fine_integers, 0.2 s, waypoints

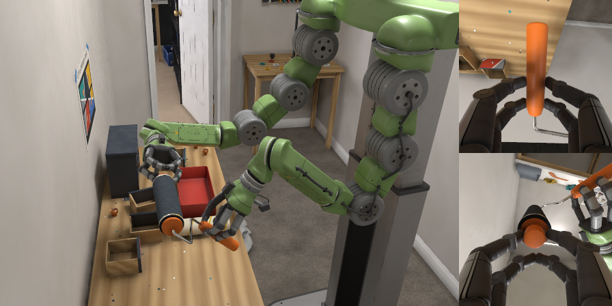R 611 38 351, 7 100 2, -97 7 -22, 28, tips 18 -22 146, 18 23 147, -18 6 140, -18 -5 140. L 520 160 240, 61 -5 -79, 9 100 0, 21, tips 19 18 146, 18 -18 146, -18 -18 146, -18 18 146. Base. Camera 763 1011 938, -28 -83 -48, -95 31 1
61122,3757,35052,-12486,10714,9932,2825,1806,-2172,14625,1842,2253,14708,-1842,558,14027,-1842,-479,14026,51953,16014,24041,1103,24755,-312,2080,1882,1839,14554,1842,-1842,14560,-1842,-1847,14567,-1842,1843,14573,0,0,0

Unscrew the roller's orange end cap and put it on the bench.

61250,3649,35092,-12398,10848,10007,1306,1806,-972,14125,1842,303,13858,-1842,508,13978,-1842,-530,13979,51915,16028,24140,1084,24687,-335,621,1889,-446,13551,1742,1474,12859,-1942,1849,12273,-1942,-1757,12478,-17,5,-1
